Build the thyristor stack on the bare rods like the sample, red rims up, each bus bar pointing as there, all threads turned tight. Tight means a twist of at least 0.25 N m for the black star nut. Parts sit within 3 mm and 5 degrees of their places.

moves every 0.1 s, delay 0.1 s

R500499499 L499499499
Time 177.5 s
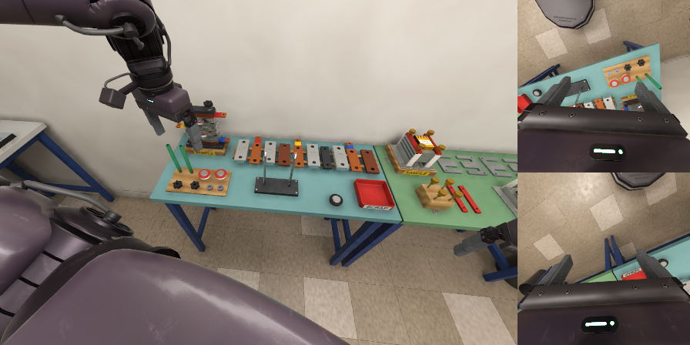C550 R617608275500600500412500548110e615514204 L451580339500600500412500548110e402500281

R500497499 L499497499
R499490499e500491502 L500490499e502490502
R499481499e500482502 L500481499e501482502
R500476498e499478502 L499476498e502478501
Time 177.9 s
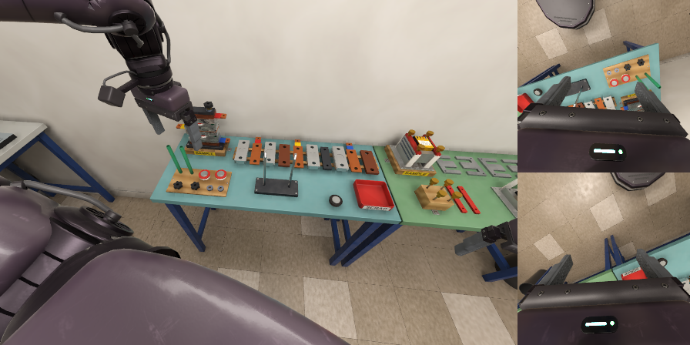C550 R617607275500600500412500548110e614515203 L451579339500600500412500548110e402501280

R499476498e499479501 L499476498e502478501
R499478499e500479502 L499478499e502479502
R500482499e500480503 L500482499e501480503
R500488499e501483504 L500488499e500483504
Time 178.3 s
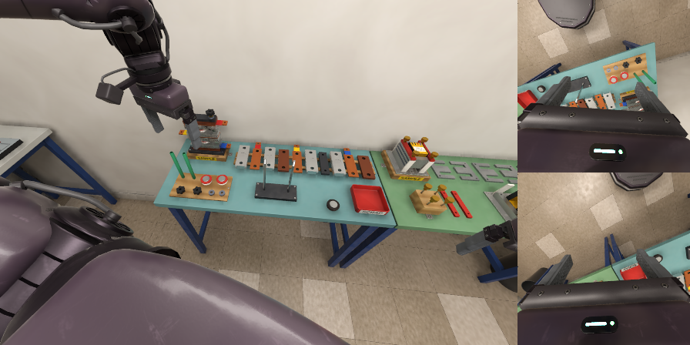C550 R617606275500600500412500548110e614515203 L451578339500600500412500548110e402501280

hold
hold
hold
hold
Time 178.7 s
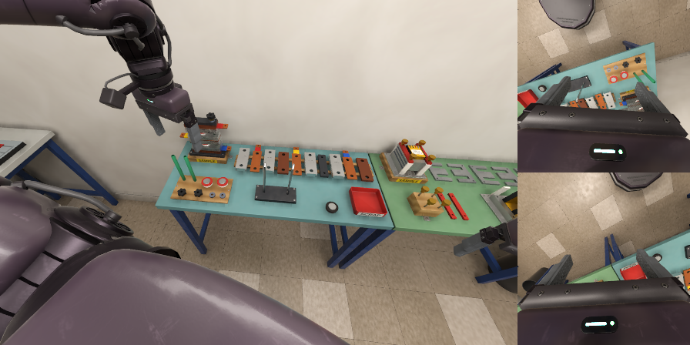C550 R617608275500600500412500548110e615514204 L451580339500600500412500548110e402500281

hold
hold
L499500499
L498500499500502499500
L496500499500503497500
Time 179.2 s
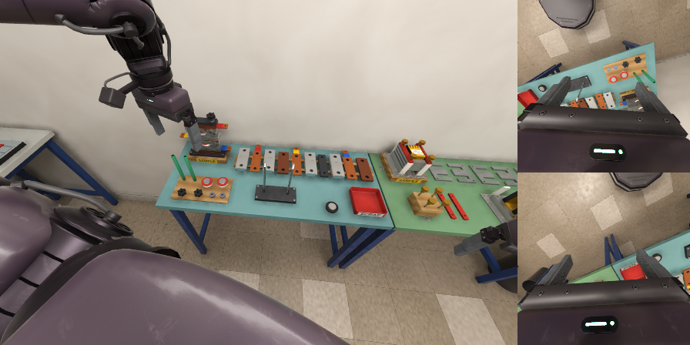C550 R617608275500600500412500548110e614514204 L451580339500600500412500548110e402500281

L495501499500504496500
L494502499500506496500
L494503499501507495500
L494504499501508494500e486514499
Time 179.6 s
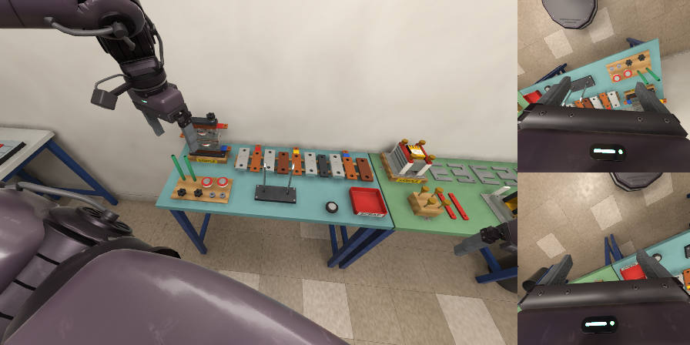C550 R617608275500600500412500548110e614514204 L449581339505600499416505554110e399503279

L495506499501511493500e485517500
L496508499501512492500e486518499
L498509498501514491500e486521499
L500510498502516490500e485524500
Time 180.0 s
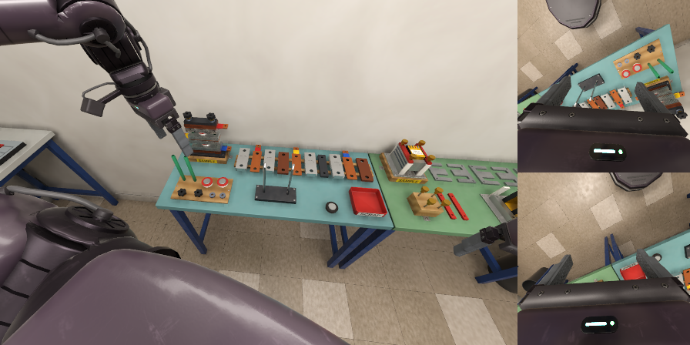C550 R617608275500600500412500548110e615514204 L447584339516599499426513566110e392510277

L503512498503518490500e485526502
L507513497504520490500e486528504
L510514496505522489500e488530506
L514514496506524488500e490531508
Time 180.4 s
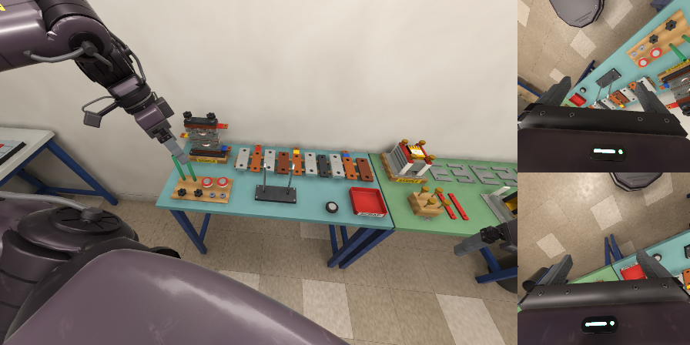C550 R617608275500600500412500548110e615514204 L449589339531595497450519585110e385522277

L519514496507526488500e492532512
L524514495509528488500e495534516
L528513495510529488500e497532518
L531512494511531488500e502528522
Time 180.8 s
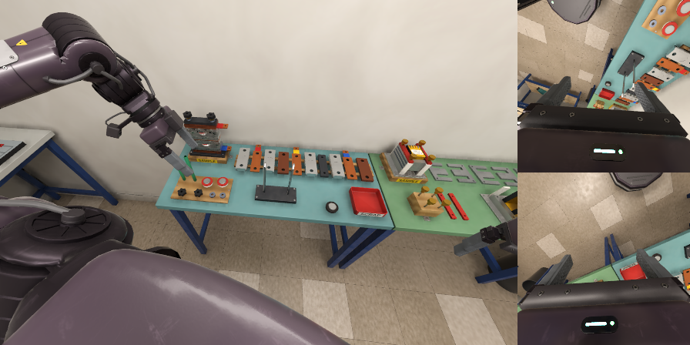C550 R617608275500600500412500548110e615514204 L457596337546588491491515598110e382536281

L533511492513533488500e506528524
L534509491514534489500e508523526
L535507490516534490500e511519528
L535506489516535490500e514515529
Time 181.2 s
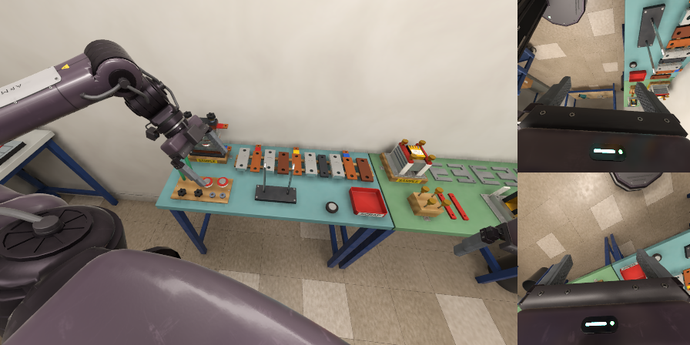C550 R617608275500600500412500548110e615514204 L472601335554582481541493591110e384547291

L533504488517536490500e517510529
L530504488518536492500e518508528
L528503489519536493500e520503528
L524503490519536494500e521494526
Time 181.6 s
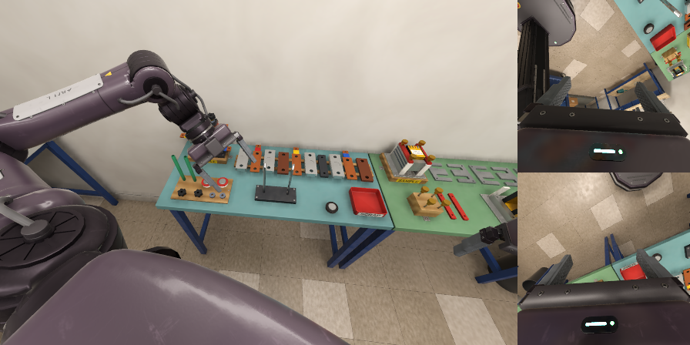C550 R617608275500600500412500548110e615514204 L486604330553580472579466551110e390553303

L519503491518535496500e521487525
L514502493518535497500e523482522
L510502495518534498500e520481519
L506502498518532499500e520479515
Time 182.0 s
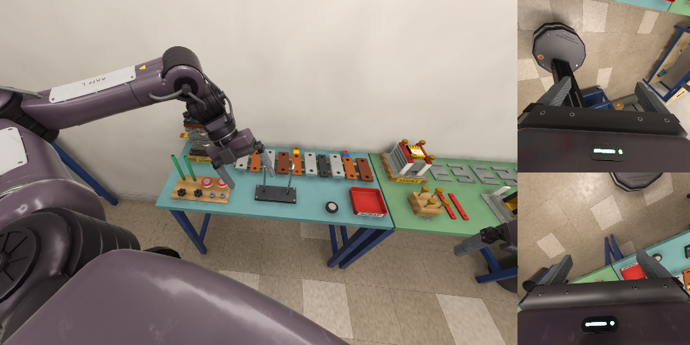C550 R617608275500600500412500548110e614514203 L495605327542585469588454491110e399547314

L502503501516530501500e520476513
L498502504515528502500e518474509
L495500507515527502500e518476506
L492499508514525503500e517475503
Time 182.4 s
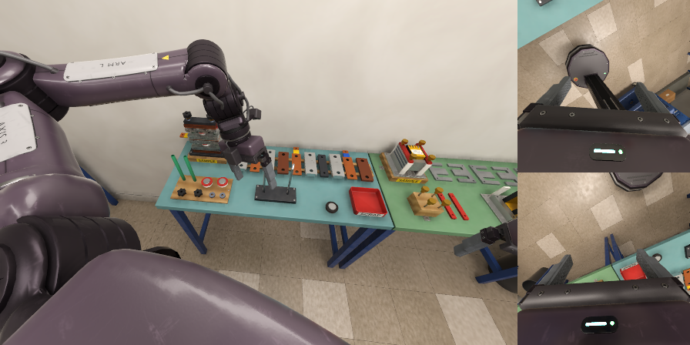C550 R617608275500600500412500548110e614514203 L497607327528593475572463442110e407537319

L490498510512523505500e515475502
L489497511511520505500e514476500
L489497511510518505500e512477498
L488496511508516505500e511479497
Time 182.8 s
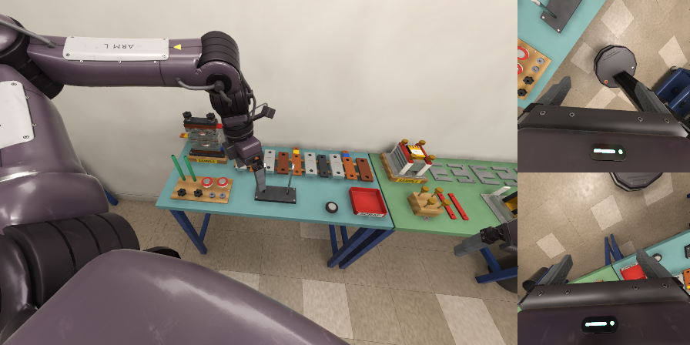C550 R617608275500600500412500548110e614514203 L493606332514598486547481414110e412527319

L488495511507514505500e510482496
L489495510506511505500e508484496
L490495508505509504500e508487497
L491495507504508503500e506489497
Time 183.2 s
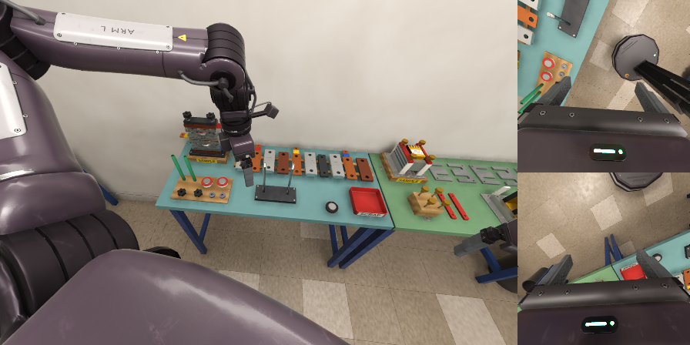C550 R617608275500600500412500548110e614514203 L488604337504600495528494404110e416519317

L493496505503505503500e505492498
L495497503502503502500e505494499
hold
L499499499501500500500
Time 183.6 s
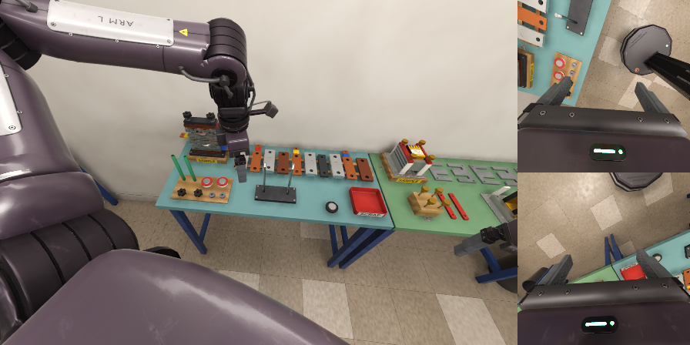C550 R617608275500600500412500548110e614514203 L485603340500600499520499402110e417515315

hold
hold
L499500499
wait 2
L498499498
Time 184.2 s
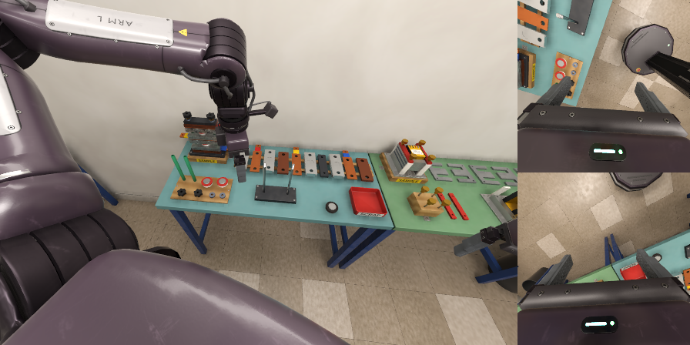C550 R617608275500600500412500548110e614514203 L485603340500600500520500402110e417515315

hold
hold
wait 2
R500499498 L500500499
R502498497
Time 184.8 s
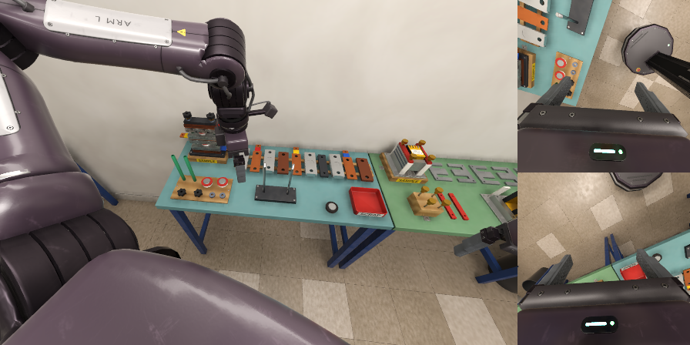C550 R617608275500600500412500548110e614514203 L485603340500600500520500402110e417515315

R504497496501500500500
R505497494
R506497492501500499500e499498495
R508496491e498497493
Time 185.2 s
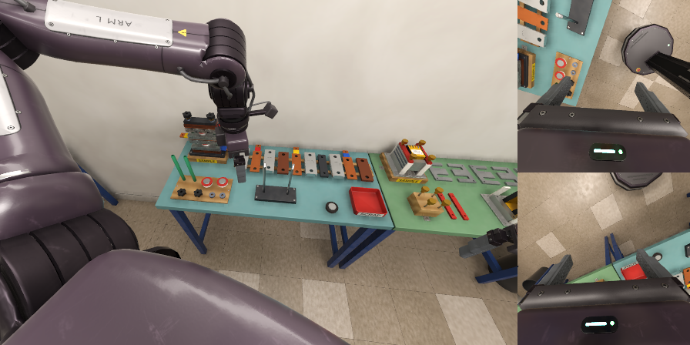C550 R619607273500600501412499548110e614515201 L485603340500600500520500402110e417515315

R509495490502499500500e498499491
R510495489e499500489
R510496488502500500500e499501488 L499499499
R510496487502499500500e498501486
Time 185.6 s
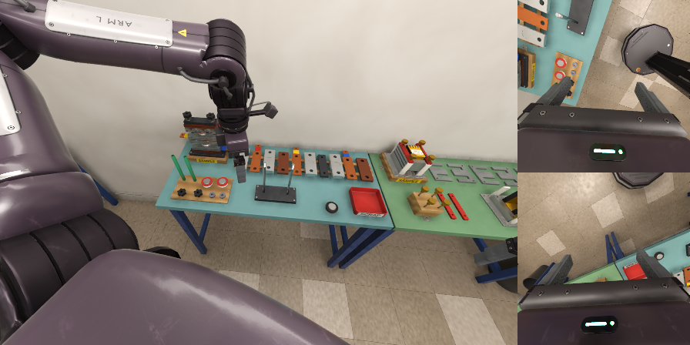C550 R623606269500600503412499547110e614515196 L485603340500600500520500402110e417515315

R510496486503499501500e498503485
R509497485503499501500e498504484
R507498485503498501500e499506484
R506499486503497502500e499507483
